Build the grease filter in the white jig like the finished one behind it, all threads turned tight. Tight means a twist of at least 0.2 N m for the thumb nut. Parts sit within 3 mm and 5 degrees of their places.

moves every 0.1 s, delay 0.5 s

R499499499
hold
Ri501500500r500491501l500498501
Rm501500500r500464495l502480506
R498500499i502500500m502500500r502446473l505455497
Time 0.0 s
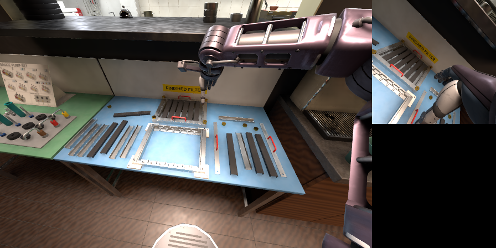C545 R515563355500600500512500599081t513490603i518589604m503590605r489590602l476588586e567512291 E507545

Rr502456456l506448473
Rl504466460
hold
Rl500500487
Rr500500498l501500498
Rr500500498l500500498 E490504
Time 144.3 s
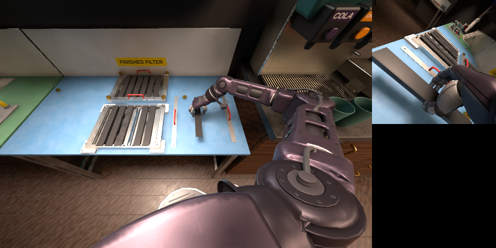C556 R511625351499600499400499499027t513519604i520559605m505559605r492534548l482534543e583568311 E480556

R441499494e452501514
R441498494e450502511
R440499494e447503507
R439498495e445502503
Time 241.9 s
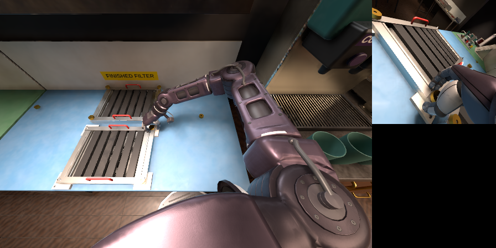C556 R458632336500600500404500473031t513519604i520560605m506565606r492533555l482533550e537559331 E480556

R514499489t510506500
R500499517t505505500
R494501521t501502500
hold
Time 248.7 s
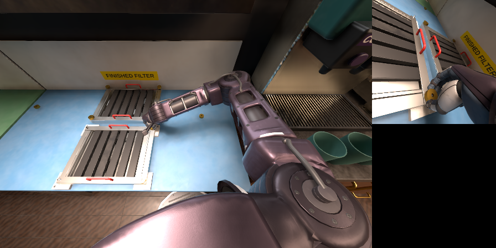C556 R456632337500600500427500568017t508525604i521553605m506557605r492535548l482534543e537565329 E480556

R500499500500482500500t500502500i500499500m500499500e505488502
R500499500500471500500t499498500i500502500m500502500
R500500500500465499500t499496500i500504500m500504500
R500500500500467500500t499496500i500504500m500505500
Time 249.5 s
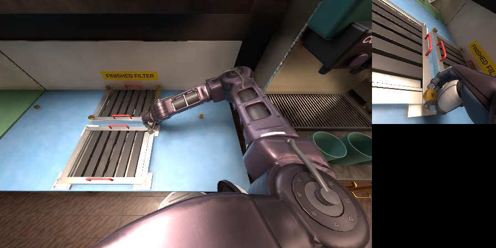C556 R456632336500600500412500547022t509522605i521555605m506558605r491535547l482535543e538562330 E480556

R500499499500474501500t503501500r500499506l501499504
R500499498500478501500l500500503
R499499498500484500500t502501500l500500503
R499500498500491500500r500500502
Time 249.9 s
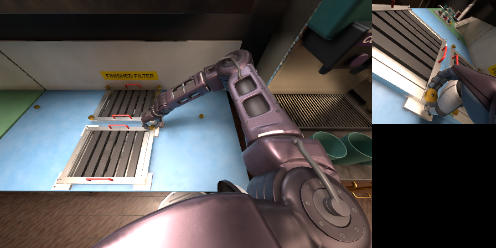C556 R456632337501600499401501510028t508519605i521558605m506560605r491535548l481535543e534552330 E480556

hold
Rr500500501l500500501
hold
hold
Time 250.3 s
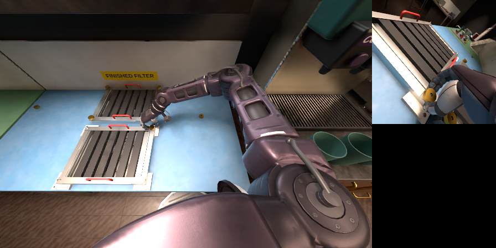C556 R455632337500600500402500479027t511519605i520559605m505559605r491534553l482534548e536560330 E480556

R499499500501501500500t500506500i500495500m500495500l501500501
R500499500
Ri500495500m500495500
Rt500502499i500499499m500499499
Rt501513496i499494498m499494497r500500499l500500499
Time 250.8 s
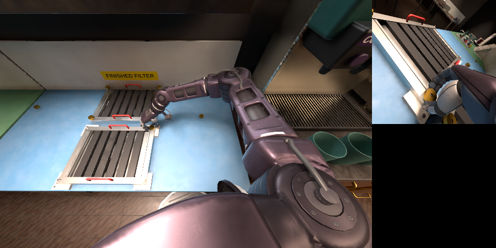C556 R456632337500600499404500474027t513519605i520559605m505559605r491534555l482533549e536563329 E480556

R500500499501501499500t502524491i498488496m499488495r500500497l500500498
R499499499501508499500t503531487i497484495m499485494
R499499499500515500500m500485494l501500498
R499499500500520500500r500500498l501500498
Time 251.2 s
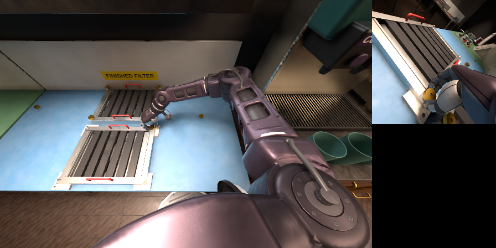C556 R456632337500600500403500474022t513522605i520556606m506556606r491534555l482533550e536562330 E480556

R499500500500523500500t505529487r500500498
R500500499500525500500r500500498l500500498
R500500498500530500500
R499500499500535500500t509522492i498489496m499489495r500500498l500500498e517535497
R499499501501536501500t513523491m499487494r500501498
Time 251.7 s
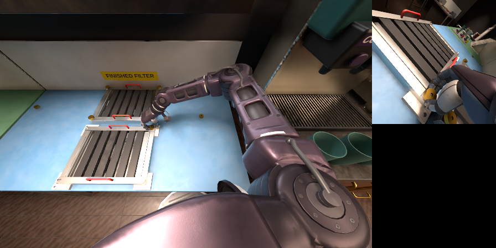C556 R456632337500600500401501484018t511524604i520555605m505555605r491534553l482533548e536559330 E480556

R500498502501532501500t516526490i498489496m498486494l500501498
R500498501501523500500t517529487i498487495m498484493r500501498
R500499500500515500500m498485493
R499499499500508500500t518529487i497486495r500501499l500501499
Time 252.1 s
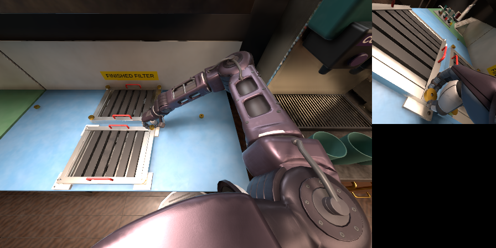C556 R456632337501600500402501519017t506525603i520554605m506555605r492534551l482533546e536554331 E480556

Ri496485494m500489494
hold
Rt519528487i496484494m501489495r500501499
hold
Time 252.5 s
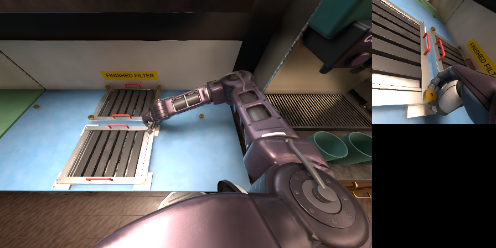C556 R456632337500600501418500558015t505526603i521553605m505554605r492535548l482534544e539565329 E480556

Rt512517495i497491497m500494498
Rt500502500i499499500m499499500r500499500
Rt499498500i500502500m499502500r500499501
Rt500496500i500504500m499504500
Rt503492500i500507500m500508500r500500501l500500501
Rt507492500i499507500m501509500r500498503l500499503
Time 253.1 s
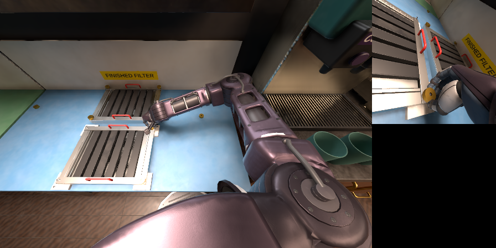C556 R456632337500600501422500563014t506526603i522554605m505552604r492536547l482535543e538566329 E480556

Rt509494501i499503500m501505501r500499505
Rt506498501i499500500m501501501r500499504l501498504
Rt503501501i499499500l500500503
Rm501500500r500500502
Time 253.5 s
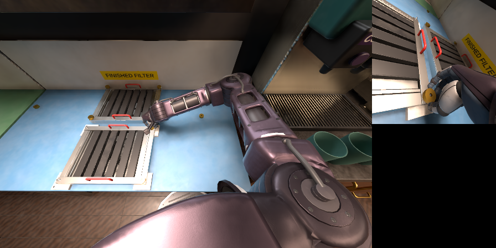C556 R456632337500600500422500563021t504523603i522557605m503555604r492535548l482535543e538566329 E480556

R500496498l500500501
R500490498r500500502l500500501
R502483500r500500502l501499502
R507476502500498500500l500500501
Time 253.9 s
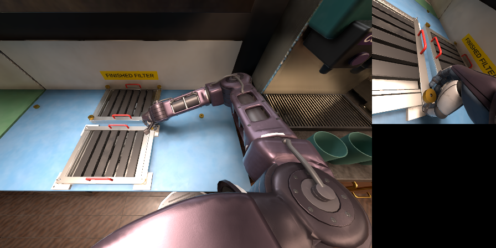C556 R456632337500600500422500563033t512516604i521561605m504561605r492534552l482533547e538566329 E480556

R519477506500495500500l501499501
R536486512500492499500e539482497
R548495517500490499500e548482493
R552499518500489500500e547482490
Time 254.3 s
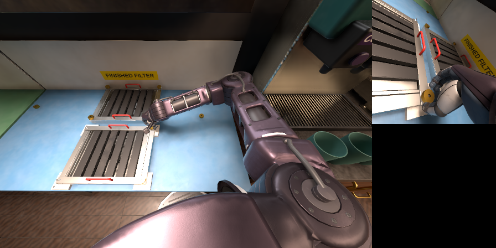C556 R456629337500600501423500563031t512517605i520561605m505561605r492534554l482534549e538565329 E480556

R552500518500488500500e545484487
R552499518500488500500
R552499519500488500500
R552500518500489499500
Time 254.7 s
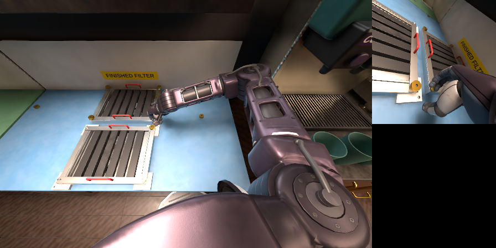C556 R466623341500600501418500557031t512517605i520561605m505561605r492534555l482533550e548560329 E480556

R552499519500488499500
R552499519500488499500
R549503517500488500500
R544510514500489500500
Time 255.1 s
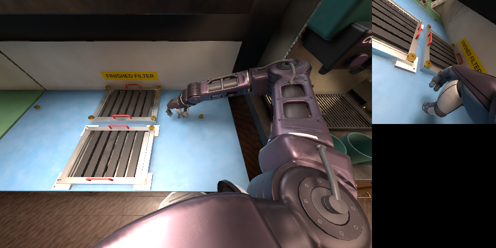C556 R488623349500600501409499542031t512517605i520561605m505561605r492534555l483533550e566553324 E480556

R533517511500492500500
R519524507500495499500
R508523503
R501514500
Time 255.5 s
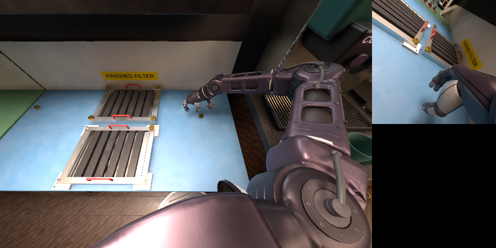C556 R509623357500600501404500528031t512517605i520561605m505561605r492534555l483533550e579551317 E480556

hold
hold
hold
R499508499500500500500t500497500i500503500m500503500
